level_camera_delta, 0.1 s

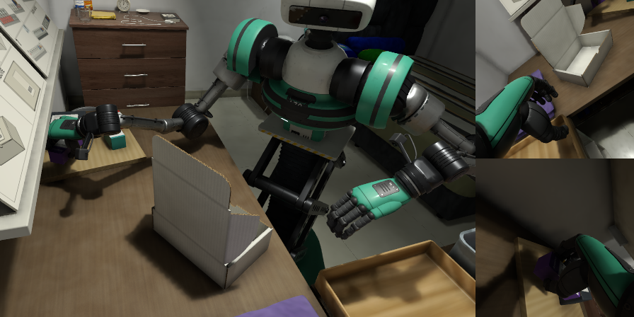R -433 548 767, -32 89 34, -94 -34 1, 35, tips 15 21 125, 21 71 125, 4 71 126, -13 72 122, -27 68 110. L 289 482 505, -18 98 5, 95 16 27, 57, tips 15 -11 124, 22 -84 126, 4 -83 126, -12 -83 121, -28 -85 109. Base. Camera 1402, 6 56 83, 99 -11 0

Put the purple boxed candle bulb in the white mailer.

R512495497503469499485t500513498i500494499m500496499r500499500l500500500 L500500500500500500499t500500500i500500500m500499499r500500500l499500500 B500500500
